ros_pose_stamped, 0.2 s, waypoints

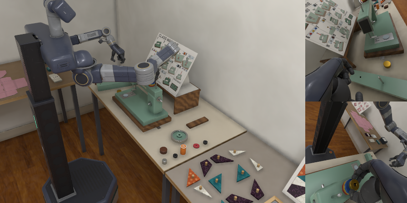R 494 -183 1047, 0 -1 -100, -60 80 0, 22, tips 15 29 124, 23 67 125, 7 66 125, -10 40 64, -21 39 58. L 504 299 949, -9 -5 -99, -50 87 0, 29, tips 16 -16 107, 16 -78 108, 6 -43 74, -10 -40 66, -21 -39 59. Base. Camera -303 -1429 1879, 45 70 -56, 84 -54 1
right_pose: {position: {x: 0.4940, y: -0.1835, z: 1.0465}, orientation: {x: 0.316, y: -0.949, z: 0.002, w: 0.002}}
right_gripper: {position: 0.0222}
right_thumb: {thumb_x: 0.0145, thumb_y: 0.0289, thumb_z: 0.1235}
right_index: {index_x: 0.0233, index_y: 0.0665, index_z: 0.1249}
right_middle: {middle_x: 0.0066, middle_y: 0.0656, middle_z: 0.1247}
right_ring: {ring_x: -0.0095, ring_y: 0.0402, ring_z: 0.0643}
right_little: {little_x: -0.0212, little_y: 0.0393, little_z: 0.0577}
left_pose: {position: {x: 0.5038, y: 0.2993, z: 0.9494}, orientation: {x: 0.258, y: -0.965, z: 0.013, w: 0.050}}
left_gripper: {position: 0.0291}
left_thumb: {thumb_x: 0.0160, thumb_y: -0.0165, thumb_z: 0.1073}
left_index: {index_x: 0.0159, index_y: -0.0777, index_z: 0.1078}
left_middle: {middle_x: 0.0064, middle_y: -0.0435, middle_z: 0.0738}
left_ring: {ring_x: -0.0100, ring_y: -0.0405, ring_z: 0.0659}
left_little: {little_x: -0.0211, little_y: -0.0389, little_z: 0.0595}
base: {forward: 0.0000, left: 0.0000, turn_left: 0.000}

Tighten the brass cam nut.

right_pose: {position: {x: 0.4941, y: -0.1849, z: 1.0470}, orientation: {x: 0.082, y: -0.997, z: -0.001, w: 0.000}}
right_gripper: {position: 0.0072}
right_thumb: {thumb_x: 0.0155, thumb_y: 0.0349, thumb_z: 0.1225}
right_index: {index_x: 0.0229, index_y: 0.0642, index_z: 0.1242}
right_middle: {middle_x: 0.0056, middle_y: 0.0616, middle_z: 0.1237}
right_ring: {ring_x: -0.0095, ring_y: 0.0402, ring_z: 0.0613}
right_little: {little_x: -0.0202, little_y: 0.0393, little_z: 0.0547}
left_pose: {position: {x: 0.5035, y: 0.2986, z: 0.9496}, orientation: {x: 0.258, y: -0.965, z: 0.013, w: 0.050}}
left_thumb: {thumb_x: 0.0152, thumb_y: -0.0168, thumb_z: 0.1074}
left_index: {index_x: 0.0155, index_y: -0.0778, index_z: 0.1077}
left_middle: {middle_x: 0.0064, middle_y: -0.0436, middle_z: 0.0734}
left_little: {little_x: -0.0208, little_y: -0.0389, little_z: 0.0594}
base: {forward: 0.0000, left: -0.0001, turn_left: 0.000}
